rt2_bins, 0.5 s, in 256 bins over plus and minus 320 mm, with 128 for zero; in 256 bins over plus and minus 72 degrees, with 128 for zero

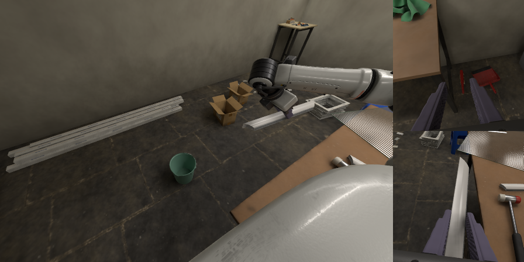R 365 -563 215, -7 -71 -70, -99 10 0, 29. L 370 740 114, 1 71 -70, 100 -1 1, 44. Base. Head -30 45. Camera 141 -41 565, 61 -36 -70, -50 -86 0

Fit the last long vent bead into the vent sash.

0 127 128 128 128 128 128 254 129 128 128 128 128 128 168 111 130 106 128 128
